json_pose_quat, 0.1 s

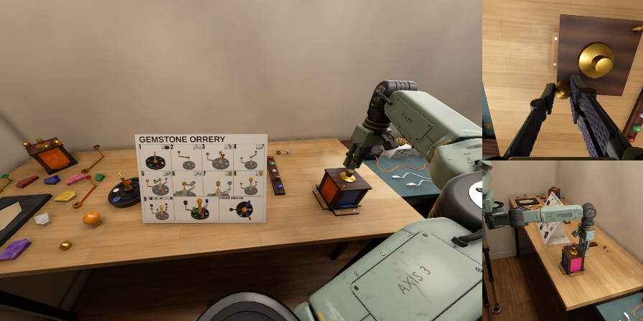R 736 -357 140, 0 0 -100, -26 97 0, 22. Base. Camera 242 9 515, 78 8 -62, 10 -99 0
{"arm": {"position": [0.736, -0.357, 0.140], "rotation": [0.002, 0.132, -0.991, 0.001], "gripper": 0.022}, "base": [0.000, 0.000, 0.000]}

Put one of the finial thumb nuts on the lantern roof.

{"arm": {"position": [0.736, -0.356, 0.140], "rotation": [0.002, 0.106, -0.994, 0.001], "gripper": 0.019}}
